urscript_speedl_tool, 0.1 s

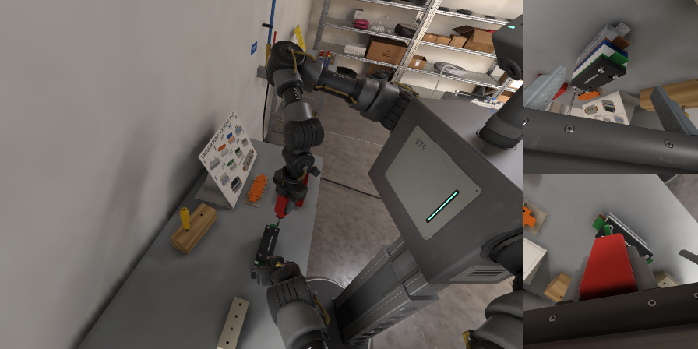R 146 611 509, 0 100 0, 58 1 -81, 42. L 106 716 336, -10 81 58, -99 0 -17, 110. Base. Camera 862, 8 68 72, 99 -11 0

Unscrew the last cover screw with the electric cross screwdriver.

speedl(in_tool([0.000, 0.000, 0.000, 0.00, 0.00, 0.00]), a=5) # right
rq_move(181) # right
speedl(in_tool([0.000, 0.000, 0.000, 0.00, 0.00, 0.00]), a=5) # left
rq_move(0) # left
set_base([0.000, 0.000, 0.00])
